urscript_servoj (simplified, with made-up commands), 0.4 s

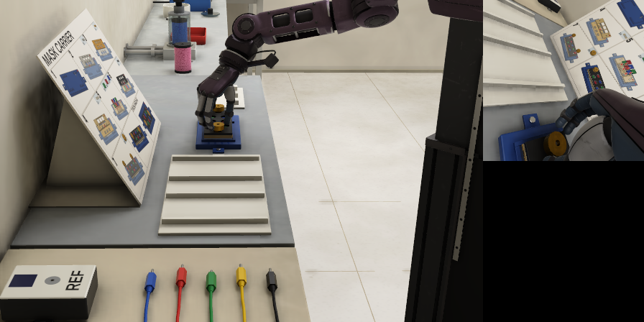R joints -49 24 57 86 87 -56 -64, 98 -527 50, 0 0 -100, 100 -9 0, 34, tips 13 16 105, 20 63 105, 5 63 105, -8 34 55, -18 32 50. Torso joints 832. Base. Camera 1046 426 522, -67 -63 -38, -69 73 1
servoj([-0.8565, 0.4262, 1.0021, 1.4953, 1.5201, -0.9774, -1.1087])
rq_move(146)
set_thumb([0.013, 0.016, 0.105])
set_index([0.020, 0.063, 0.105])
set_middle([0.005, 0.063, 0.105])
set_ring([-0.008, 0.034, 0.055])
set_little([-0.018, 0.032, 0.050])
set_torso([0.832])
set_base([0.000, 0.000, 0.0000])

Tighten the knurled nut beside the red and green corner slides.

servoj([-0.8481, 0.4298, 0.9993, 1.4761, 1.5224, -0.9764, -1.1203])
rq_move(164)
set_thumb([0.013, 0.021, 0.105])
set_index([0.020, 0.059, 0.105])
set_middle([0.005, 0.058, 0.105])
